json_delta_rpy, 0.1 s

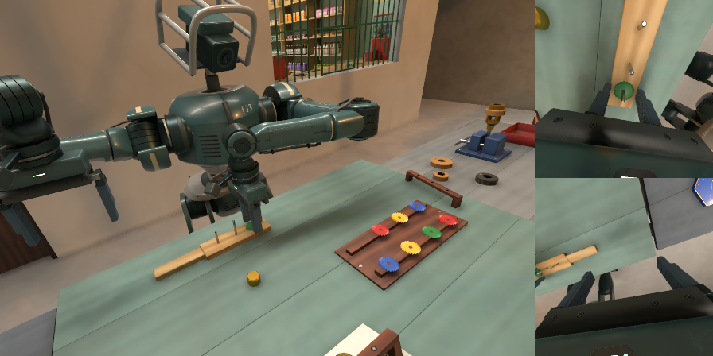R 358 -360 166, 1 0 -100, 0 -100 0, 110. L 342 -41 28, 1 1 -100, -99 -12 -1, 43. Base. Camera 833 -189 415, -82 33 -47, 42 90 -10

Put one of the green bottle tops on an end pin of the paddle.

{"left": {"grip": 0.44}}
